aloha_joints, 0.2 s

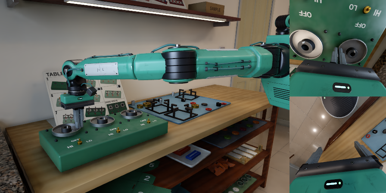R joints 116 54 -80 135 -57 100 -78, 341 -197 295, 0 0 -100, 28 96 -1, 110. L joints 86 100 -92 55 93 -85 -27, 264 928 82, 0 1 -100, -32 95 2, 4. Torso joints 572. Base. Camera -522 961 381, 91 -35 -24, -36 -93 0
[1.494, 1.753, -1.604, 0.966, 1.632, -1.478, -0.464, 0.03, 2.023, 0.934, -1.403, 2.361, -0.996, 1.739, -1.355, 1.00, 0.572, 0.000, 0.000, 0.000]

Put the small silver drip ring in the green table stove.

[1.492, 1.751, -1.612, 0.965, 1.638, -1.472, -0.464, 0.16, 2.024, 0.933, -1.403, 2.361, -0.996, 1.739, -1.354, 1.00, 0.572, 0.000, 0.000, 0.000]
